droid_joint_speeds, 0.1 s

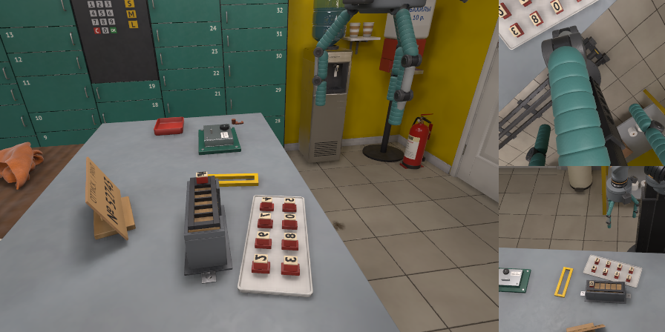R joints 38 10 0 134 -14 53 -63, 333 -270 1127, 0 -1 -100, 1 -100 1, 128. Torso joints 897. Camera 580 158 1265, -13 -88 -45, -99 15 -2

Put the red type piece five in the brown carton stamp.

[-0.26, 0.08, 0.36, 0.56, 0.25, -1.15, 0.48, 0.00, 0.000]
